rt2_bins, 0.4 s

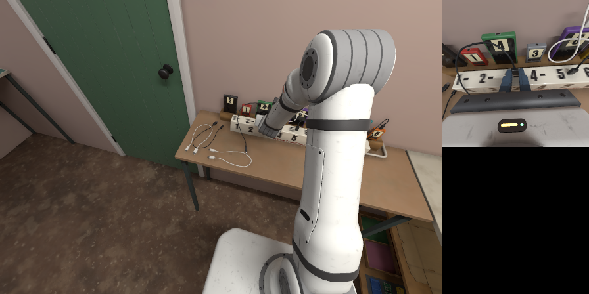R 663 151 113, 80 3 -60, 4 -100 0, 14. Base. Camera -4 173 705, 59 19 -78, 30 -95 0

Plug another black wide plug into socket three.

0 130 128 123 129 127 126 237 128 128 128
